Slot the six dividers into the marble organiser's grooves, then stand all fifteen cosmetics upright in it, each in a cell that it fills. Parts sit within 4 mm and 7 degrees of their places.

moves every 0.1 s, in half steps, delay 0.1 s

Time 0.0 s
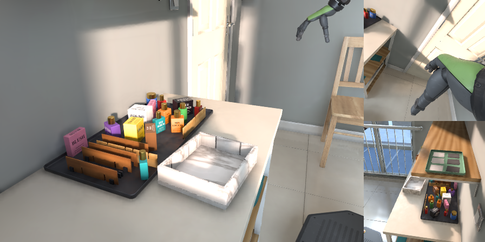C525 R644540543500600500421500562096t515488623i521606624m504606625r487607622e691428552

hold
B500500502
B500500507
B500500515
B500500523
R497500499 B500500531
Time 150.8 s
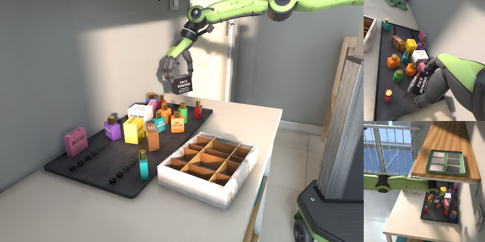C525 R499562485507600496411505455062t515507624i524584626m506584625r490543556e586504489

R449486450487506530500
R445496441487508534500
R447496440487510534500
R452498436486510532500
R460498435486512532500
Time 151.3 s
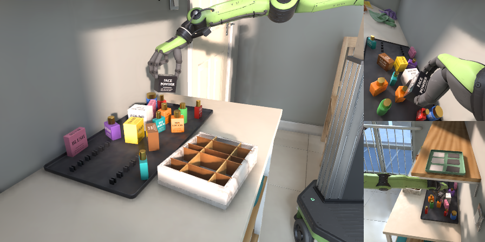C525 R485559471480597486411476462062t515507624i524584626m506584625r490543556e586505484

R466502432485514531500
R473502429486514528500
R482508429487516525500
R486502430490518522500
R494504433492520517500
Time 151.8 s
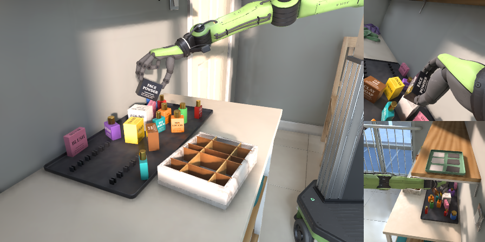C525 R476560452455587479416451477062t515507624i524584626m506584625r490543556e587509480

R499502433493522514500
R506502434494522511500
R512500433496524506500
R519496435498524501500
R528494435498524496500
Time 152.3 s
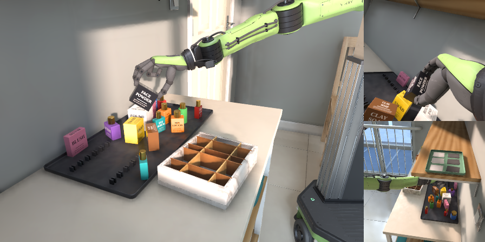C525 R477561435443581486419442497062t515507624i524584626m506584625r490543556e588515473

R535496436499524492500
R540496438499524487500
R548498440499524483500
R555498441499524478500
R562500442499522474500
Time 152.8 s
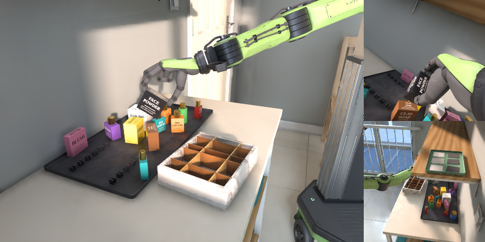C525 R488560419450587497414451516062t515507624i524584626m506584625r490543556e591520462

R567502444498520470500
R571506447497518469500
R573510452497518469500
R572516459495518469500
R572522464494520472500
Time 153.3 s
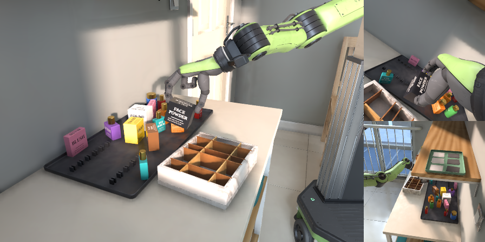C525 R506562405475597502409476532062t515507624i524584626m506584625r490543556e595522448

R572530470494522472500
R570536475495524474500
R559534480495522478500
R544528487497518484500
R526516495499510492500
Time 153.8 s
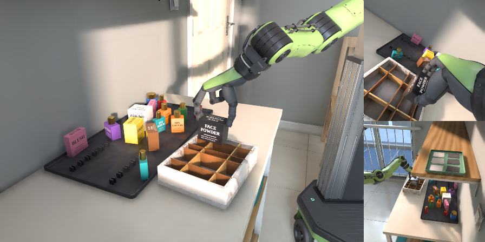C525 R524570398497600499414498551062t515507624i524584626m506584625r490543556e600523439

hold
R501500502500500500500
hold
R500500500
R500508500502498499500
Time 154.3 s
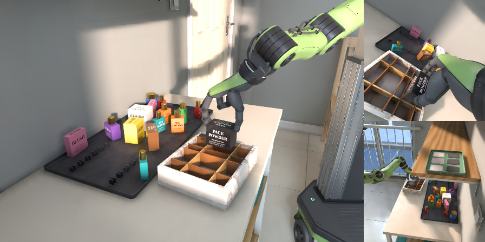C525 R527572398499600500415500553062t515507624i524584626m506584625r490543556e600523439

R503516501502496499500
R503516501
R500512500
R500510500
R502508499
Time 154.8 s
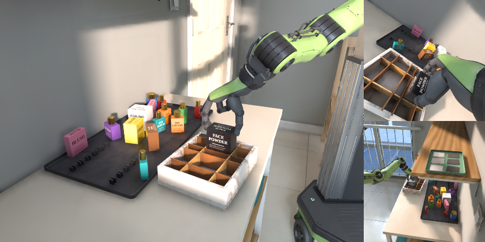C525 R527575398500600500414500552062t515507624i524584626m506584625r490543556e601524439

R502506499
R500502500
hold
hold
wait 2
R500510500499500503500
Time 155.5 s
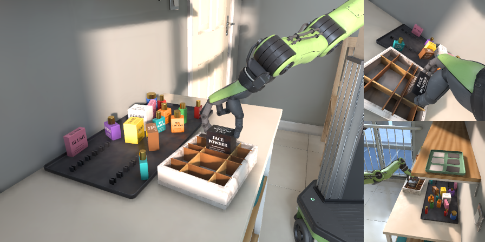C525 R527577398500600500414500552062t515507624i524584626m506584625r490543556e601524439

R502522499
R502528499498498501500
R500526500
R501522502498500501500
R501516502
